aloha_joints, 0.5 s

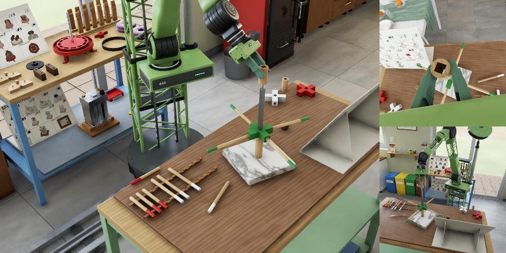R joints 4 24 98 54 32 -79, 935 40 1211, 59 39 -71, 55 -83 0, 28. Torso joints 588. Base. Camera 2073 -717 1972, -75 31 -58, 41 91 -4
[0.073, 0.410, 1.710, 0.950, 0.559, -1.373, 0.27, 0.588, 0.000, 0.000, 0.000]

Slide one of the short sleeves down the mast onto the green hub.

[0.072, 0.426, 1.733, 1.001, 0.538, -1.433, 0.00, 0.588, 0.000, 0.000, 0.000]
